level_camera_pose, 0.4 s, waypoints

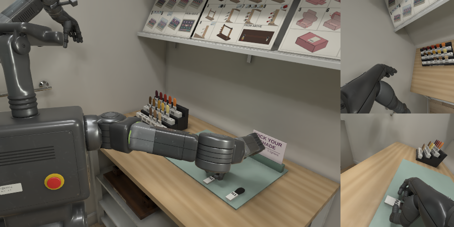R 183 619 809, -29 94 -19, -62 -3 79, 16, tips 17 25 106, 17 69 108, 7 43 74, -10 40 66, -21 39 59. L -422 141 1092, 1 100 8, -20 8 -98, 96, tips 15 12 123, 21 -106 124, 4 -106 125, -13 -107 122, -28 -104 102. Base. Camera 650, 1 39 92, 100 -3 0
R546655452471594481438497579016t500500500i500500500m500500500r500500500l500500500 L395535523501600508480508402096t500500500i500500500m500500500r500500500l500500500 B500500500

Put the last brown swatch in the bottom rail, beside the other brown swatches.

R546661453472594480437498578016l500500499
